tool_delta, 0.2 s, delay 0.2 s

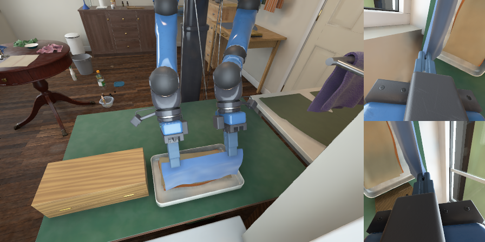R -8 402 272, 14 85 -51, 21 -53 -82, 2. L 162 402 314, 13 85 -51, -21 53 82, 2. Base. Camera 569, 2 67 74, 100 -3 0

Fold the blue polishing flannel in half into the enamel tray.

R499496525500500500498 L501504525500500500498 B500500500
